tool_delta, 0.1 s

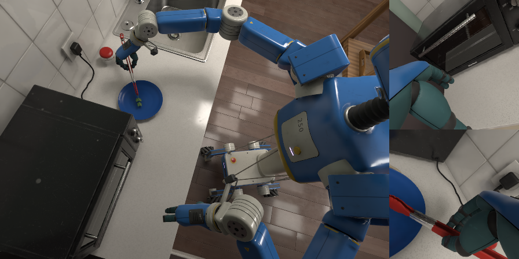R -203 795 555, 0 100 -3, -96 -1 -29, 9, tips 15 35 124, 21 59 125, 5 59 123. L 49 653 -35, 0 100 0, 99 0 12, 96, tips 15 12 123, 21 -106 124, 4 -106 125. Base. Camera 876, 10 94 32, 99 -11 0

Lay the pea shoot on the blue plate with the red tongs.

R493495513501500501491t502516495i500490496m500494497 L500500500 B500500500
